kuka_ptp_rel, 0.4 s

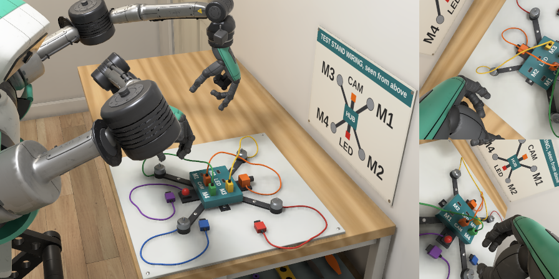R joints 129 17 -100 117 77 -100 89, 432 -11 144, 1 -35 -94, 100 0 1, 26, tips 15 26 124, 23 67 125, 7 67 126, -10 41 66, -21 39 60. L joints 120 29 -96 66 -78 97 -161, 573 161 180, -55 18 -82, -78 24 58, 53, tips 15 -5 126, 18 -91 127, 4 -55 107, -10 -40 66, -22 -39 59. Torso joints 179. Base. Camera 211 -981 779, 26 82 -52, 95 -31 0

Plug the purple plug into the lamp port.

L: GRIP(96.0)
L: SET_thumb({thumb_x -0.1, thumb_y 3.8, thumb_z -0.8})
L: SET_index({index_x 2.9, index_y -4.3, index_z -1.2})
L: SET_middle({middle_x 2.0, middle_y -24.3, middle_z 1.7})
